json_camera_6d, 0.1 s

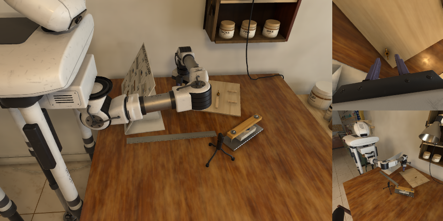R 87 -101 1286, -1 76 65, 80 39 -45, 40. Base. Camera 1616, 0 -76 -65
{"arm": {"position": [0.087, -0.101, 1.286], "rotation": [0.594, -0.518, 0.615, 0.804, 0.389, -0.449], "gripper": 0.040}, "base": [0.000, 0.000, 0.000]}

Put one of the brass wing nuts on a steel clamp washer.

{"arm": {"position": [0.087, -0.097, 1.289], "rotation": [0.596, -0.518, 0.613, 0.803, 0.392, -0.449], "gripper": 0.040}, "base": [0.000, 0.000, 0.000]}
